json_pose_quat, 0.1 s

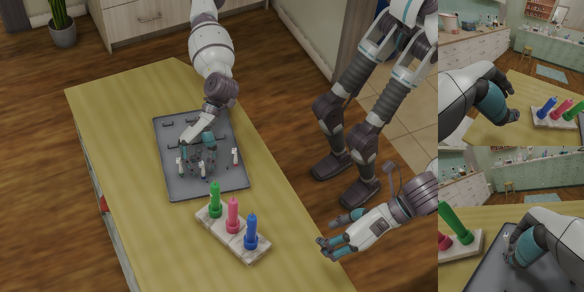R 871 111 41, 19 62 -76, 96 -30 0, 12, tips 21 35 153, 23 81 154, 9 54 93. L 809 581 228, 26 -62 -74, -92 -38 0, 39, tips 22 -28 153, 29 -87 155, 6 -88 155. Camera 1483 1081 1537, -36 -52 -77, -81 58 -1
{"right": {"position": [0.871, 0.111, 0.041], "rotation": [0.204, -0.756, -0.557, -0.276], "gripper": 0.012, "thumb": [0.021, 0.035, 0.153], "index": [0.023, 0.081, 0.154], "middle": [0.009, 0.054, 0.093]}, "left": {"position": [0.809, 0.581, 0.228], "rotation": [0.199, 0.776, -0.519, 0.299], "gripper": 0.039, "thumb": [0.022, -0.028, 0.153], "index": [0.029, -0.087, 0.155], "middle": [0.006, -0.088, 0.155]}}

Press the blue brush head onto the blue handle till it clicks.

{"right": {"position": [0.871, 0.111, 0.040], "gripper": 0.006, "thumb": [0.021, 0.040, 0.153], "index": [0.023, 0.078, 0.154]}, "left": {"middle": [0.006, -0.087, 0.155]}}
